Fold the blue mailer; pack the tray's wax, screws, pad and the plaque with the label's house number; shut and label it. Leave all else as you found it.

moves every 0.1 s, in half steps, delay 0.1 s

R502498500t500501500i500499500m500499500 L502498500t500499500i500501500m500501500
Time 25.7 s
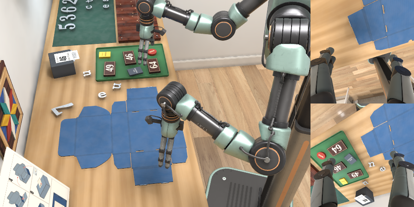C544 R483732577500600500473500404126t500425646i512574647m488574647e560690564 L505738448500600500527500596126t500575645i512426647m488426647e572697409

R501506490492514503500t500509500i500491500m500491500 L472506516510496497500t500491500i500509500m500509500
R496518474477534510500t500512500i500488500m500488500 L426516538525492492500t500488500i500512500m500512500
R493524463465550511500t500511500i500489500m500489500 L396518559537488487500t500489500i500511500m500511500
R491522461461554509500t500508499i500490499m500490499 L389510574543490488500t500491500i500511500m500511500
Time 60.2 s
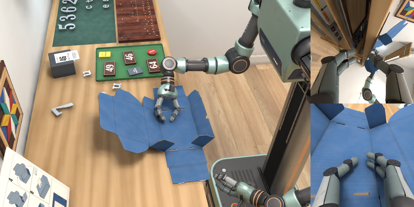C544 R505777520499556417405474484019t500482645i512518647m488518647e584745581 L553788446427527563459409492029t500524646i512477647m488478646e655721423

L468520514508494499500
L466500514
L470490510
L481462504492502497500
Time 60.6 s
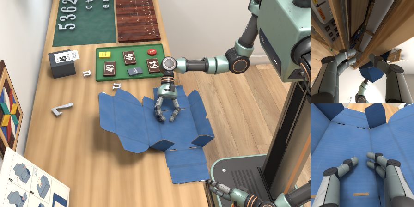C544 R505777520499556417405474484019t500482645i512518647m488518647e584745581 L547795448422520560460411479029t500524646i512477647m488478646e649732433

L492434499489506495500
Rt500482503 L498424500482510498500
L493424505475512503500
L489434509471514508500
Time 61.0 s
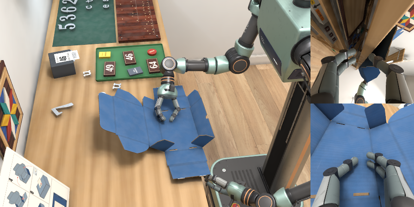C544 R505777520499556417405474484019t500482645i512518647m488518647e584745581 L544783448426528561458410490029t500524646i512477647m488478646e653721421

R509518505t500482504 L486442512470516512500
L484450514470516514500
Rt500483504 L484452518472518515500
L481454524474522511500
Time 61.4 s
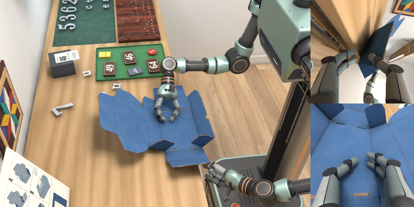C544 R505777520499556417405474484019t500482644i512518647m488518647e584745581 L542773450430534562464407511029t500524646i512477647m488478646e651713413

Rm500500499 L478456532477526507500
L475458539480530502500
L472462545484532498500t500501500
L470466551485532494500
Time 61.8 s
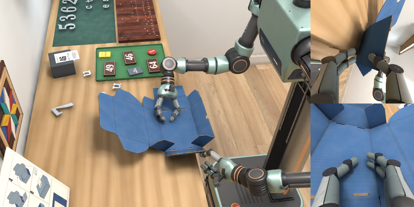C544 R505777520499556417405474484019t500482644i512518647m488518646e584745581 L537765456439542568473409532029t500524645i512477647m488478646e646709408

Rm500500501 L467474552485532494500
Rt500483505 L467482552485534494500
L467488554485532494500t500502500
L468492561485528494500
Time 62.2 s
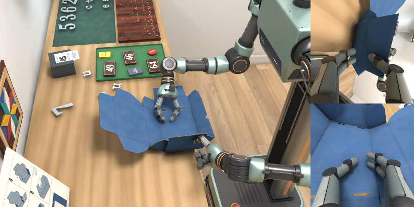C544 R505777520499556417405474484019t500482644i512518647m488518647e584745581 L531759467460552576480415548029t500523645i512477647m488478646e631729421

L472496561486524496500
Rt500483504 L485498540492514497500
L497496510
Rt500484504 L508490467500496500500t500502501
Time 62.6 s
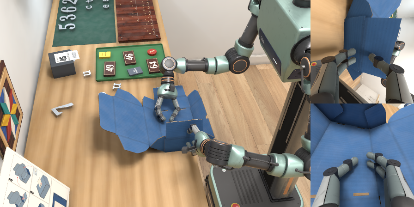C544 R505777520499555417405474484019t500482645i512518647m488518647e584745581 L526758477472558576485419556030t500524645i512477647m488478646e621738433

L514486437504492502500
L516490421508496503500t500501501
L512500419510500501500
L510514423510500501500
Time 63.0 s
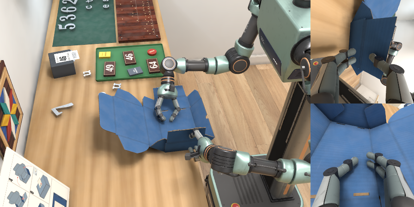C544 R505777520499556417405474484019t500482645i512518647m488518647e584745581 L528757464469556577484417554031t500525646i512477647m488478646e626726417

L509520427508500503500t500499500
L511504427
L510474435502500500500
L507438459
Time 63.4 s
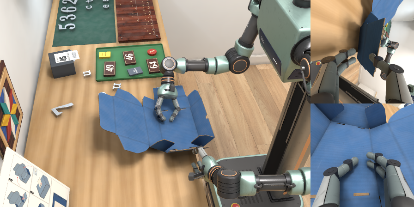C544 R505777520499556417405474484019t500482645i512518647m488518647e584745581 L530759450469552580485414550030t500525646i512477647m488478646e627721412

L503414488
L501402508
Rt500483503 L501410512
L499440510
